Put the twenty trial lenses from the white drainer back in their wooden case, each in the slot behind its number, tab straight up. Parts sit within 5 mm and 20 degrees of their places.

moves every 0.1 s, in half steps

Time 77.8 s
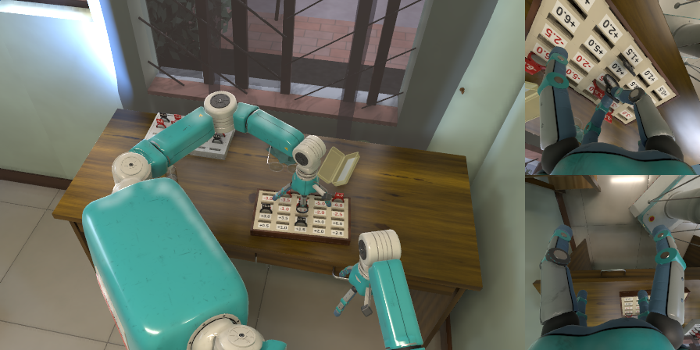C548 R555755382500600500448500586126t500427623i572500623m500572623r428500623e557725314 L527776472500600500488500401000t500506623i577500621m500493623r415500618e466722512

hold
hold
hold
L500500498
L499502496
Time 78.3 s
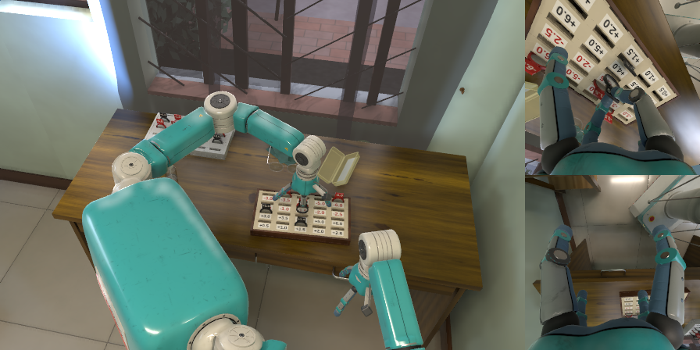C548 R555755382500600500448500586126t500427623i572500623m500572623r428500623e557725314 L527776472500600500488500401000t500506623i577500621m500493623r415500618e466722512

L499504496
L500506498
L500508498
L498508498
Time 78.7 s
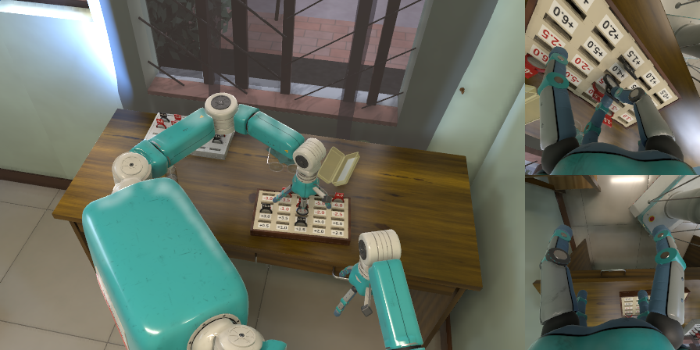C548 R555755382500600500448500586126t500427623i572500623m500572623r428500623e557725314 L527778472500600500488500401000t500506623i577500621m500493623r415500618e467723511

L498508498
L498508500
L498508500500502500500
L498508500
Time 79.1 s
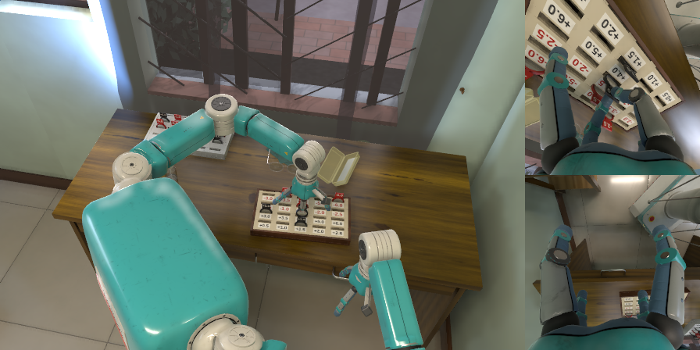C548 R555755382500600500448500586126t500427623i572500623m500572623r428500623e557725314 L527781472500600500487500401000t500506623i577500621m500493623r415500618e467725512

L500508498
L500510498
L498510498
L498506498
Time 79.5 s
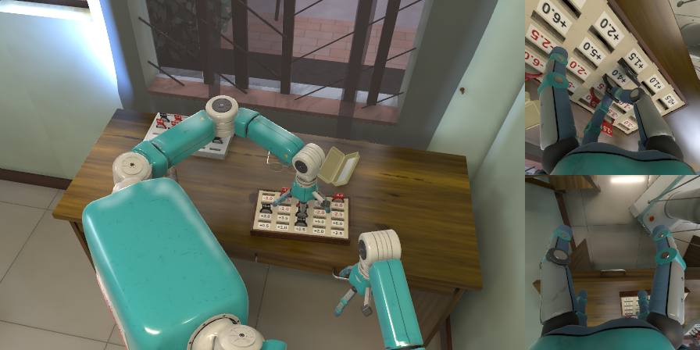C548 R555755382500600500448500586126t500427623i572500623m500572623r428500623e557725314 L527784472499600500487500401000t500506623i577500621m500493623r415500618e467726512

hold
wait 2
Lt500497498m500506497
Lt500501500m500501500
Lt500501500m500498500
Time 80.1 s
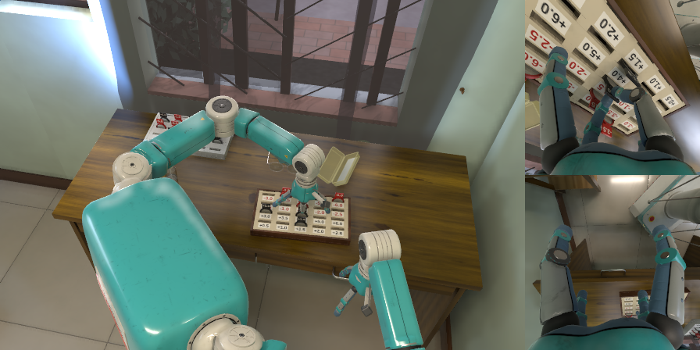C548 R555755382500600500448500586126t500427623i572500623m500572623r428500623e557725314 L527784472499600500487500401001t500508623i577500621m500493624r415500618e467726512

Lt500502500m500497500
Lt500503500m500496500
Lt500505500i505500497m500495500r497500498
Li511500493r494500496
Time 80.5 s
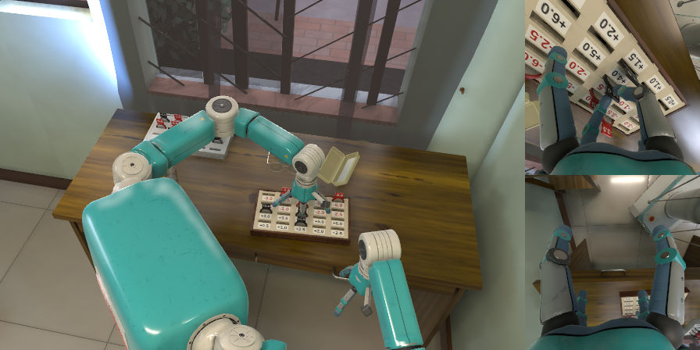C548 R555755382500600500448500586126t500427623i572500623m500572623r428500623e557725314 L527784472499600500487500401008t500511623i578500621m500489623r415500617e467726512

Lt500502500i514500491r492500494
Li512500492r493500494
Li509500494r494500495
L498494500t500502500i505500496m500498500r497500497
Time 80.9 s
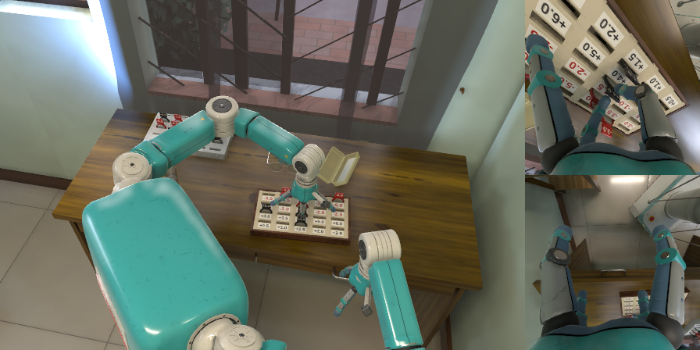C548 R555755382500600500448500586126t500427623i572500623m500572623r428500623e557725314 L527784472499600500487500401013t500513623i593500611m500487623r408500613e467726512

L498486500i503500497r497500497
L496474501i502500498r497500497
L493462504i503500497r494500495
L480460513i502500498
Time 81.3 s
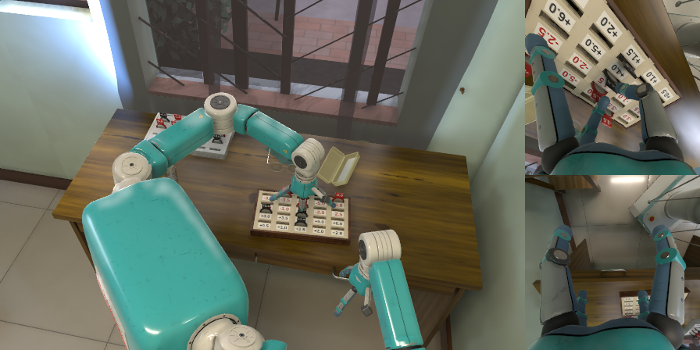C548 R555755382500600500448500586126t500427623i572500623m500572623r428500623e557725314 L526778473500600500487500401016t500515623i594500611m500485623r406500611e466724512

L465466524i502500498r497500497
L449476538r498500498
L434486552i502500498
L421490559r497500497
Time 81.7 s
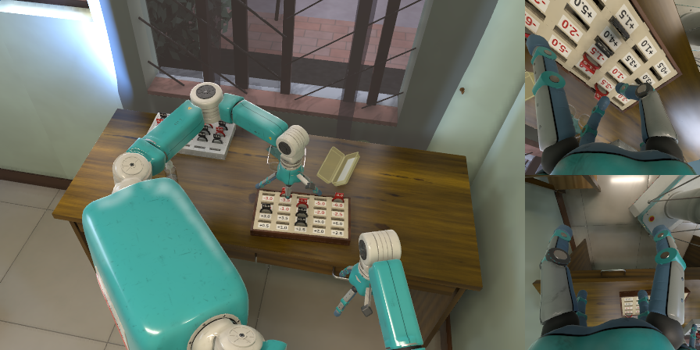C548 R555755382500600500448500586126t500427623i572500623m500572623r428500623e557725314 L514774482500600500487500401016t500515623i593500612m500485623r406500610e456721520

L412492565500502500500
L410492566i502500498e402484547
L412492565500502500500r498500498
L414490565i504500496
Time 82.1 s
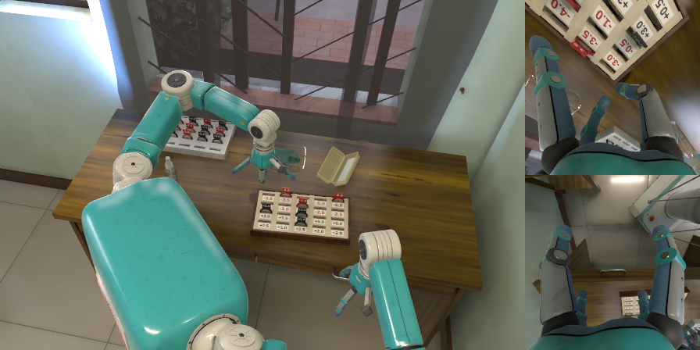C548 R555755382500600500448500586126t500427623i572500623m500572623r428500623e557724314 L495773497501600500485500401016t500515623i591500613m500485623r406500610e434718531

L412492565500502502500
L412492565
L414492565500502500500
L415490567498502500500
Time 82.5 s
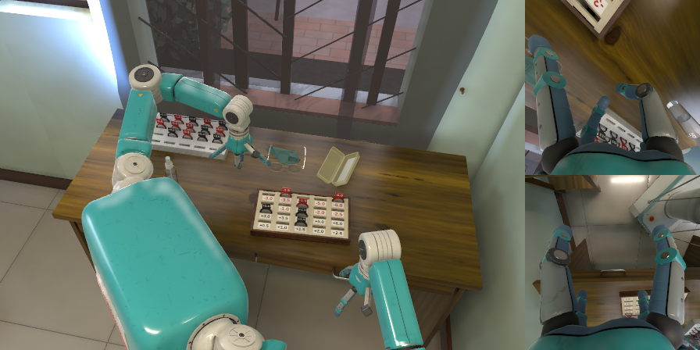C548 R555755382500600500448500586126t500427623i572500623m500572623r428500623e557724314 L479772509500600500484501401016t500515623i592500612m500485623r406500611e411715534

L413492567
L412494565500502500500
L414494565
L413494567
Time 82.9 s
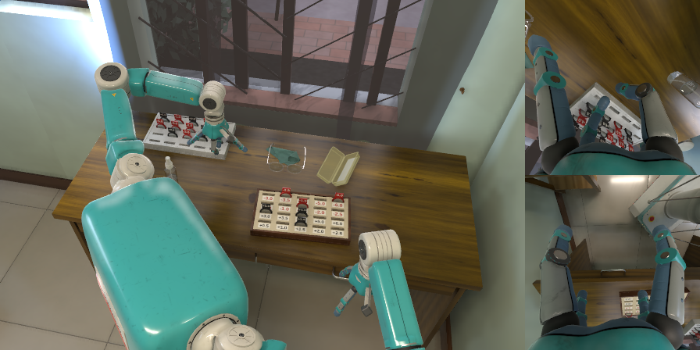C548 R555755382500600500448500586126t500427623i572500623m500572623r428500623e557724314 L458770526501600500483500401016t500515623i592500612m500485623r406500611e388710530

L413496567500502502500
L414498565
L414498565500502500500
L413498567
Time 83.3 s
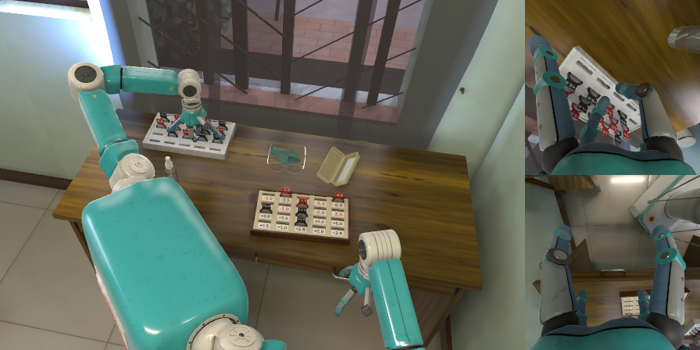C548 R555755382500600500448500586126t500427623i572500623m500572623r428500623e557724314 L439770541500600500481500402016t500515623i592500612m500485623r406500611e372703521

L413498567500502500500e457482463
L418498562e465492471
L425498558
L435500550
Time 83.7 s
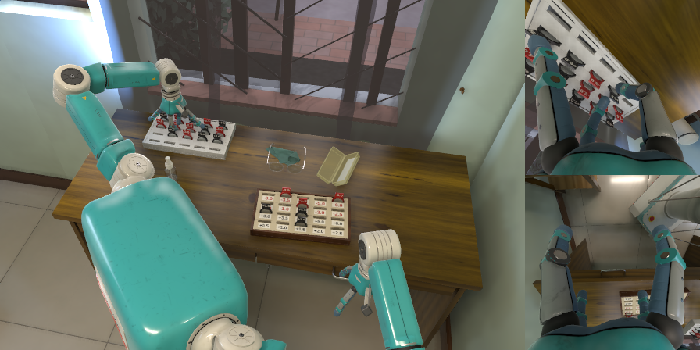C548 R555755382500600500448500586126t500427623i572500623m500572623r428500623e557724314 L423770553500600500481500402016t500515623i592500612m500485623r406500611e364701514

L447502539500502500500
L463506529
L475512518
L488510509
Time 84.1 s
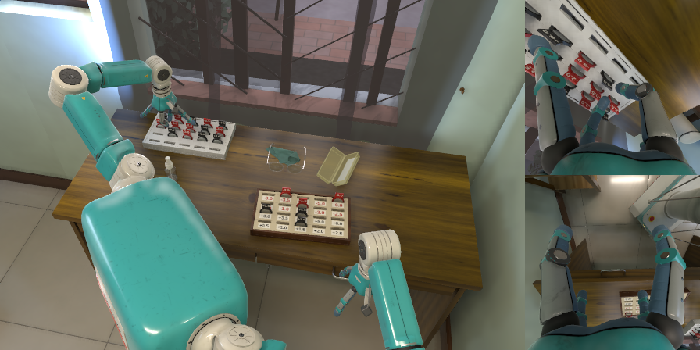C548 R555755382500600500448500586126t500427623i572500623m500572623r428500623e557724314 L415772559500600500480500402016t500515623i592500612m500485623r406500611e363700512

L497504503
hold
L500500498
hold
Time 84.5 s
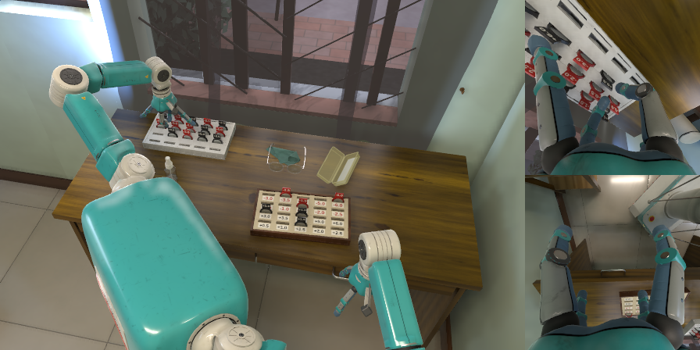C548 R555755382500600500448500586126t500427623i572500623m500572623r428500623e557724314 L414773560500600500480500402016t500515623i592500612m500485623r406500611e363700513

hold
hold
L501502506
L503508512
L503518514
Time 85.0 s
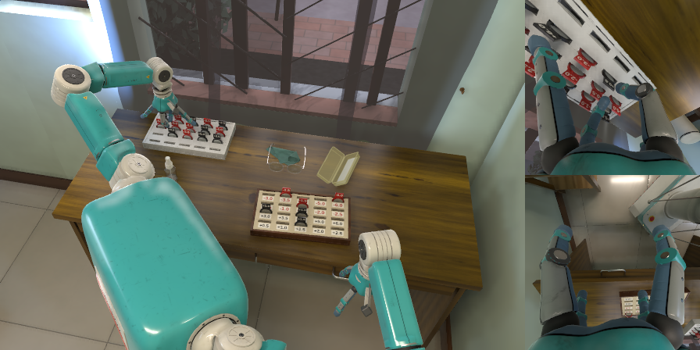C548 R555755382500600500448500586126t500427623i572500623m500572623r428500623e557724314 L415775561500600500480500402016t500515623i592500612m500485623r406500611e364701514

L505526511t500496500m500505500
L502530508t500495500m500506500
L498532502t500495500
L500524500t500495500m500506500
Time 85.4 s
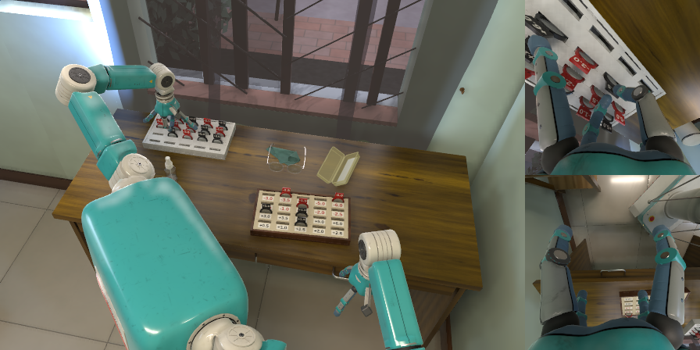C548 R555755382500600500448500586126t500427623i572500623m500572623r428500623e557724314 L415782563500600500480500402006t500510623i592500612m500490624r406500611e366702516

L500514498t500495500m500506500
L498506498t500495500m500506500
Lt500499499m500503498
Lt500496497i503500497m500508495r499500499
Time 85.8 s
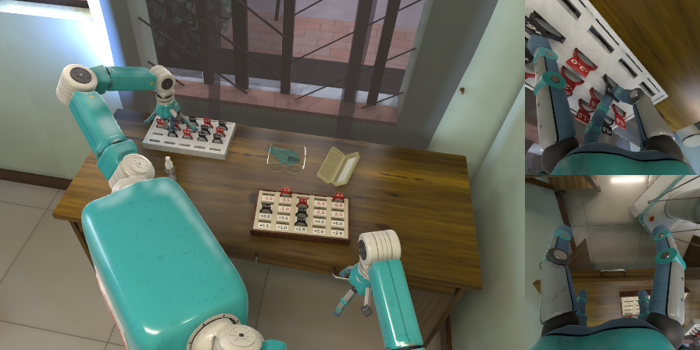C548 R555755382500600500448500586126t500427623i572500623m500572623r428500623e557724314 L415783563500600500480500402001t500507624i592500612m500493624r406500611e367702517

Lt500493495i499500500m500512492r502500502
Li497500502r505500504
Li496500503m500511494r506500504
L500494500i497500502r505500504
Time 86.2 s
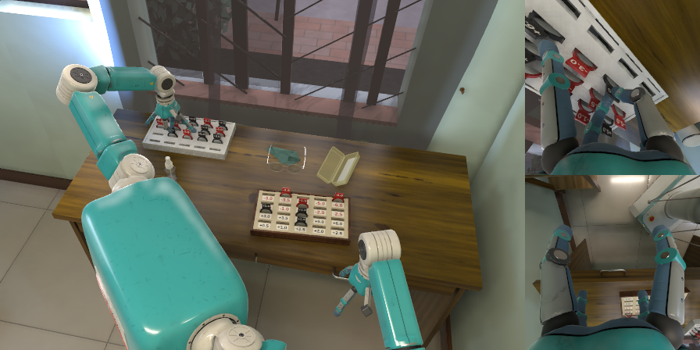C548 R555755382500600500448500586126t500427623i572500623m500572623r428500623e557724314 L415784563500600500480500402000t500507623i586500617m500494623r412500615e367702517

L500486500r505500504
L500470500r506500504
L500452498i501500499r503500502
L505438495
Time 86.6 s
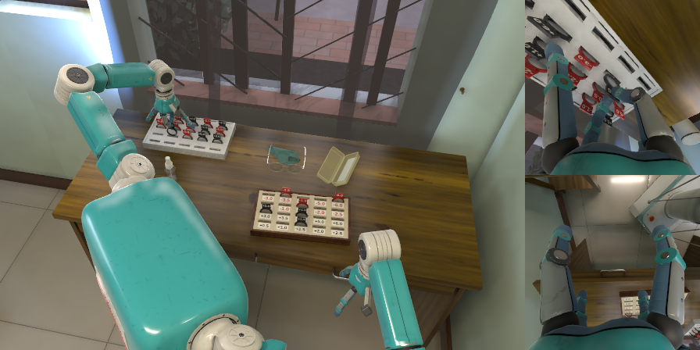C548 R555755382500600500448500586126t500427623i572500623m500572623r428500623e557724314 L416776563500600500480500402000t500507623i582500619m500494623r416500618e365701515

L512432491r501500500
L525438482
L538454469500498502500r502500501
L557468454r504500502
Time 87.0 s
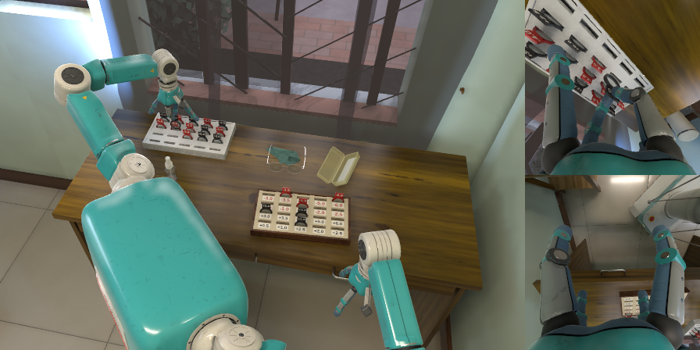C548 R555755382500600500448500586126t500427623i572500623m500572623r428500623e557724314 L422765557500600500481500402000t500507623i581500620m500494623r418500619e365700514

L571478443
L581484434500498500500
L584486428r503500501
L582484426500498498500
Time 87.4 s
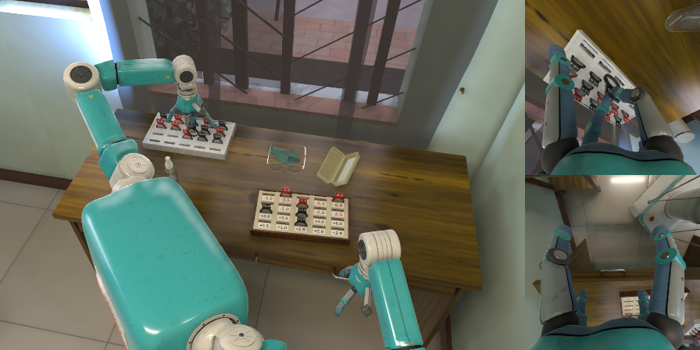C548 R555755382500600500448500586126t500427623i572500623m500572623r428500623e557724314 L440762543500600500482500402000t500507623i581500620m500494623r422500621e370702519

L581482424r503500501
L579484423500498500500
L578486419
L575490417500498500500e575516534
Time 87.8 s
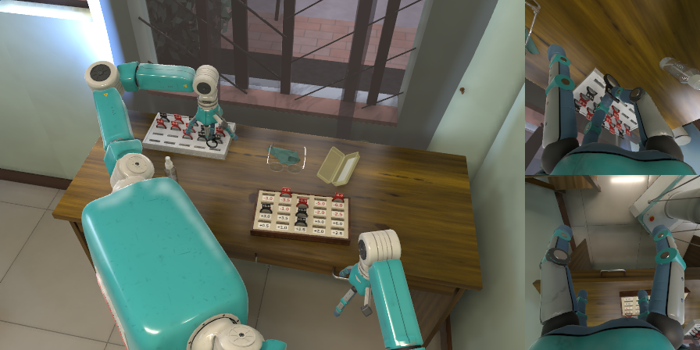C548 R555755382500600500448500586126t500427623i572500623m500572623r428500623e557724314 L458759526500600501483501402000t500507623i581500620m500494623r424500622e383707527

L574494418500496498500
L571500416
L568506413498498500500
L566510413
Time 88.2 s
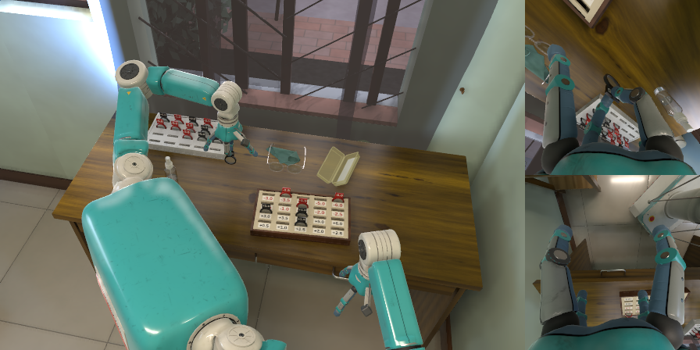C548 R555755382500600500448500586126t500427623i572500623m500572623r428500623e557724314 L473760507500600500485500401000t500507623i581500620m500494623r424500622e403710533

L565514409500498500500e608510504
L564514410e608512496
L561512408500496498500e611512485
L557510409
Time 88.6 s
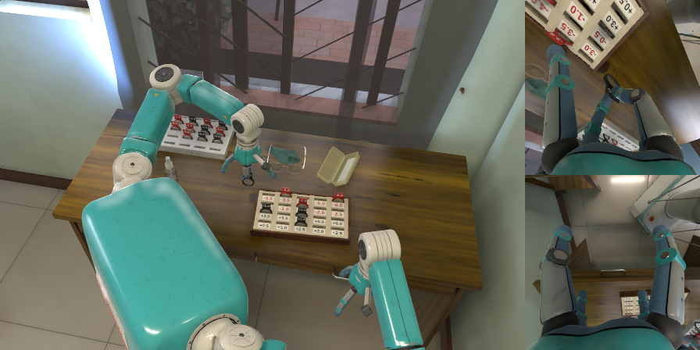C548 R555755382500600500448500586126t500427623i572500623m500572623r428500623e557724314 L487763487500600500487500401000t500507623i581500620m500494623r424500622e427713532

L554508412
L545512418
L537514430500498500500
L527522449
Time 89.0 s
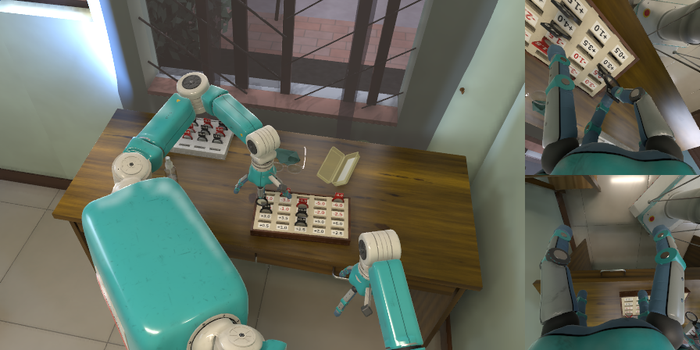C548 R555755382500600500448500586126t500427623i572500623m500572623r428500623e557724314 L497767471500600500488500401000t500507623i581500620m500494623r424500622e447715525

L515534468
L507540484
L503534493
L500522498
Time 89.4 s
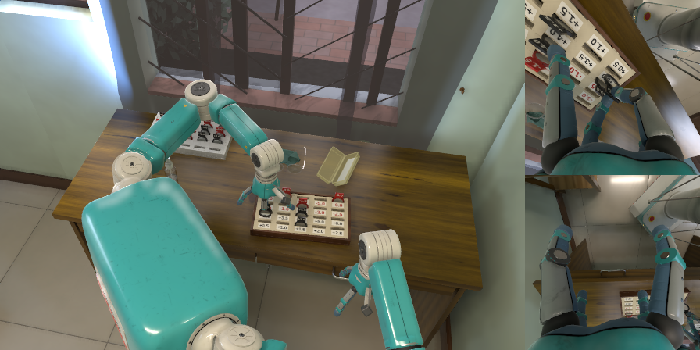C548 R555755382500600500448500586126t500427623i572500623m500572623r428500623e557724314 L499775467499600500488500401000t500507623i581500620m500494623r424500622e452720523

L498508498
hold
L498498500
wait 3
L498500498
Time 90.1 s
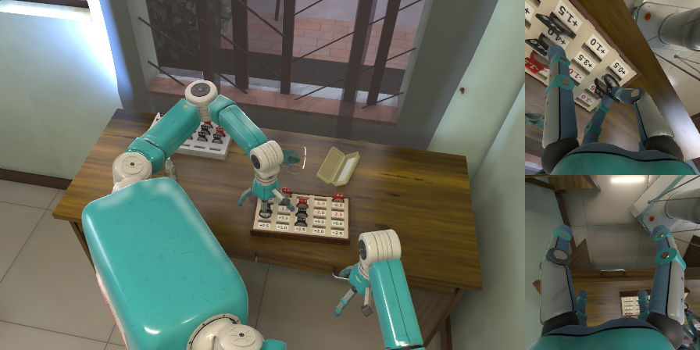C548 R555755382500600500448500586126t500427623i572500623m500572623r428500623e557724314 L499776467500600500488500401000t500507623i581500620m500494623r424500622e452721523

L497502497
L497506495
L499508496
L500508498
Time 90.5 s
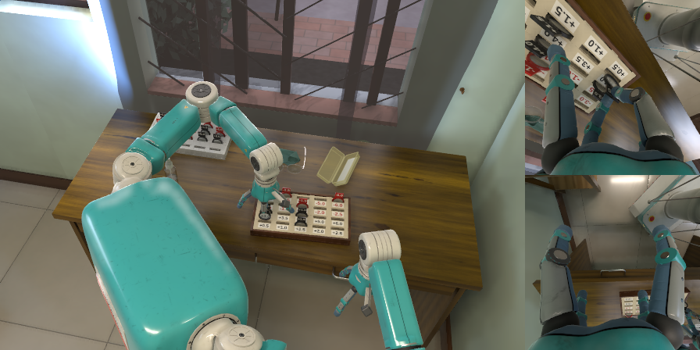C548 R555755382500600500448500586126t500427623i572500623m500572623r428500623e557724314 L498777467500600500488500401000t500507623i581500620m500494623r424500622e453722523

L498508498
L498508498
L498508500
L500508500
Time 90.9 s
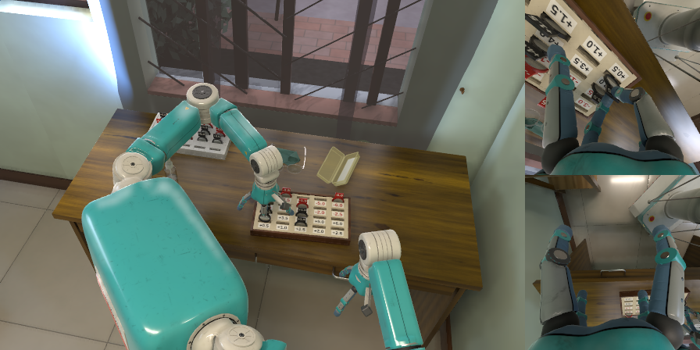C548 R555755382500600500448500586126t500427623i572500623m500572623r428500623e557724314 L498780467500600500488500401000t500507623i581500620m500494623r424500622e453723523

L500508498
L498510498e500500500
L498510498
L498508500
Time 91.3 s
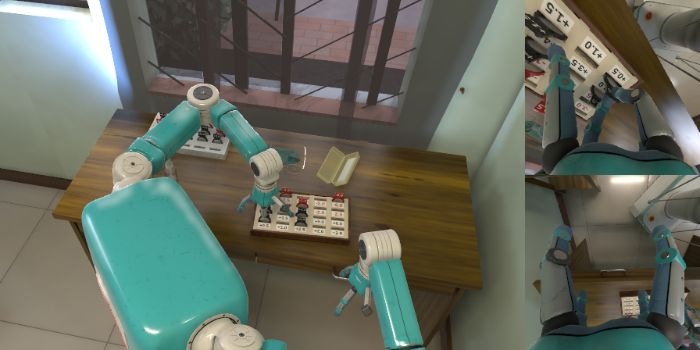C548 R555755382500600500448500586126t500427623i572500623m500572623r428500623e557724314 L498782467500600500488500401000t500507623i581500620m500494623r424500622e453724523

L498508500
L500506498
hold
hold
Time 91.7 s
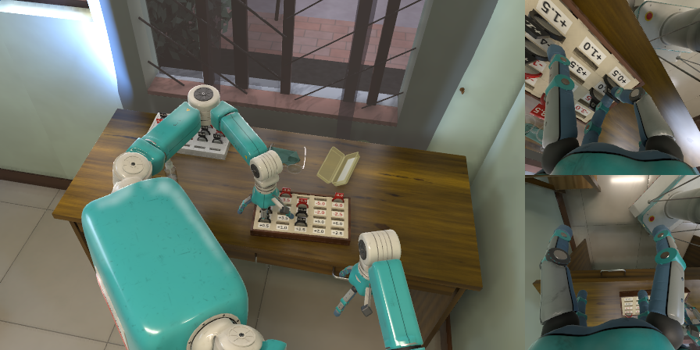C548 R555755382500600500448500586126t500427623i572500623m500572623r428500623e557724314 L498784467500600500488500401000t500507623i581500620m500494623r424500622e453725523

L498498500
Lt500494497m500510494
Lt500497499i502500499m500505498
Lt500501500i501500500m500499500
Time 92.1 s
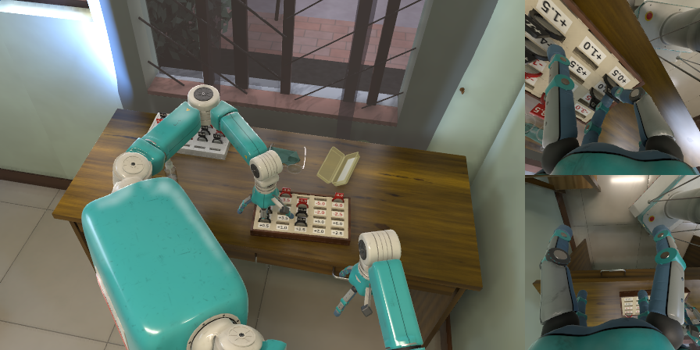C548 R555755382500600500448500586126t500427623i572500623m500572623r428500623e557724314 L498784467500600500488500401000t500507623i581500620m500494623r424500622e453725523

Lt500501500m500498500
Lt500503500m500497500
Lt500504500i499500500m500496500
Lt500505500i505500497m500494500r493500497
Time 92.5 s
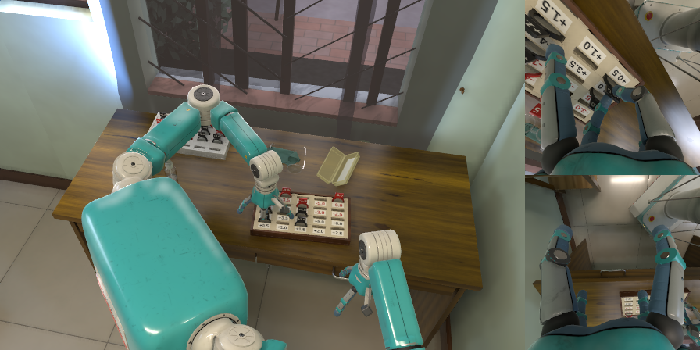C548 R555755382500600500448500586126t500427623i572500623m500572623r428500623e557724314 L498784467500600500488500401006t500510623i581500620m500491624r424500622e453725523

Lt500503500i510500493m500496500r489500494
Lr488500493
Lr489500493
Li509500493r490500493
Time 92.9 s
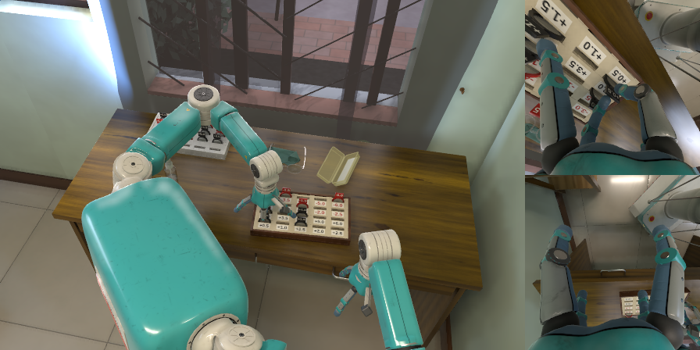C548 R555755382500600500448500586126t500427623i572500623m500572623r428500623e557724314 L498784467500600500488500401012t500513623i588500616m500487624r412500615e453725523

L500492498t500502500m500498500r492500494
L500486498
L497474503i503500497
L494460508i503500497r499500499
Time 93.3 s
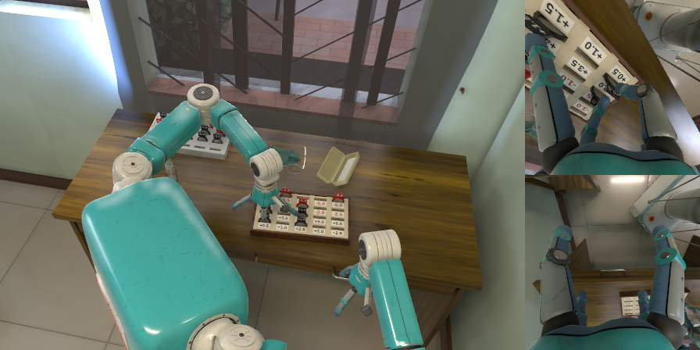C548 R555755382500600500448500586126t500427623i572500623m500572623r428500623e557724314 L498781467500600500488500401016t500515623i594500610m500486624r404500609e453723523

L488460517500502500500
L480468531
L468476550r499500499
L455486566r498500498
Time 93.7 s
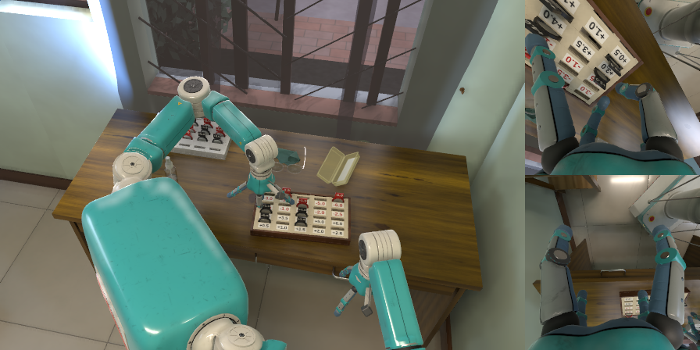C548 R555755382500600500448500586126t500427623i572500623m500572623r428500623e557724314 L495775472500600500487500401016t500515623i594500611m500485624r405500610e445719527

L450490577500502500500
L443490585
L440490588500502500500
L438490588500502500500
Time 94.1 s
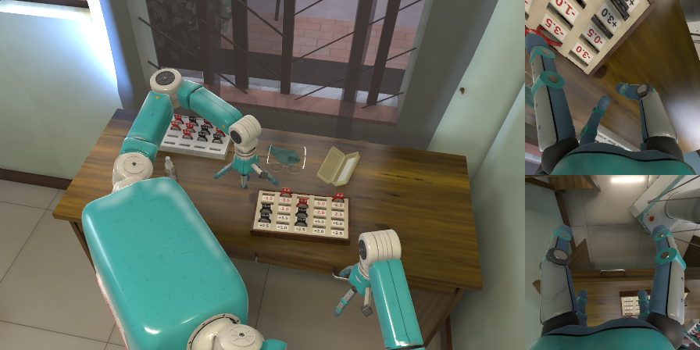C548 R555755382500600500448500586126t500427623i572500623m500572623r428500623e557724314 L483773492500600500486500401016t500515623i594500611m500485624r405500610e423717534

L438490586e392478504
L437490584500502500500e396474495
L437490584502504500500
L435492583
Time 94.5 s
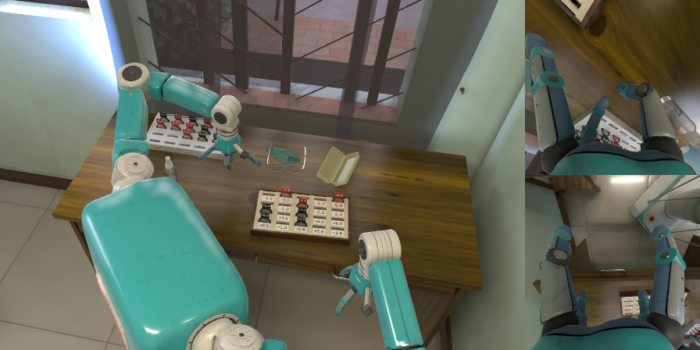C548 R555755382500600500448500586126t500427623i572500623m500572623r428500623e557724314 L469771511501600500484500401016t500515623i594500611m500485624r405500610e400712533

L433492583500502500500
L431494583
L430496582500502502500
L430496580500504502500
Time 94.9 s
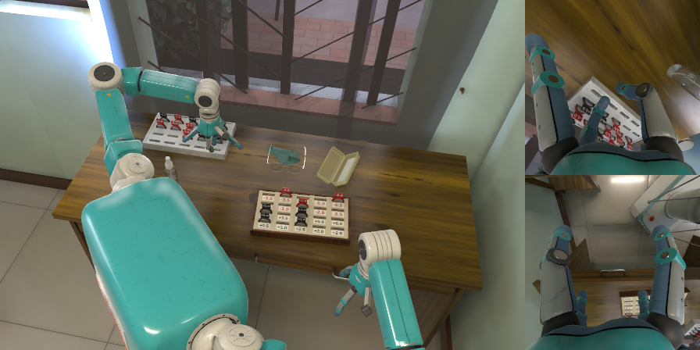C548 R555755382500600500448500586126t500427623i572500623m500572623r428500623e557724314 L454771529500600500482500402016t500515623i594500611m500485624r405500610e382708527

L430496580
L429498578500502500500
L431498573
L439500563500502500500
